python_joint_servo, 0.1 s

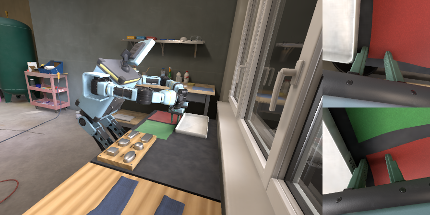R joints 120 2 -95 62 -91 84 -26, 588 16 13, -2 0 -100, -100 6 2, 36. L joints 125 36 -101 82 91 -80 -48, 599 235 13, -1 2 -100, -100 7 1, 34. Torso joints 289. Base. Camera 785 -1138 488, -25 92 -30, 96 29 7
right.servo_j([2.093, 0.035, -1.650, 1.082, -1.581, 1.474, -0.461])
right.gripper.move(0.036)
left.servo_j([2.176, 0.636, -1.768, 1.436, 1.595, -1.395, -0.844])
left.gripper.move(0.034)
torso.move(0.289)
base.move(0.000, 0.000, 0.000)

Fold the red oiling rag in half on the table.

right.servo_j([2.092, 0.035, -1.651, 1.082, -1.583, 1.472, -0.462])
left.servo_j([2.171, 0.635, -1.770, 1.433, 1.593, -1.391, -0.846])
